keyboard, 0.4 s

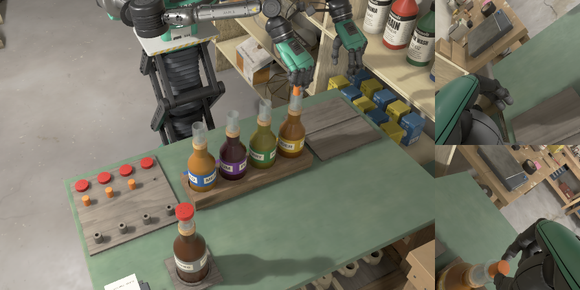R 198 742 951, -2 100 -2, 68 0 -73, 7, tips 15 30 124, 16 61 125, 7 44 69, -10 41 61, -21 40 55. L 358 786 1093, -1 100 0, -48 0 88, 53, tips 15 -13 124, 24 -80 126, 7 -81 125, -10 -40 66, -22 -40 59. Base. Camera 1043, -2 71 70, 100 3 0

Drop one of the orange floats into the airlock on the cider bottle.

R> f10 x7 L> x1
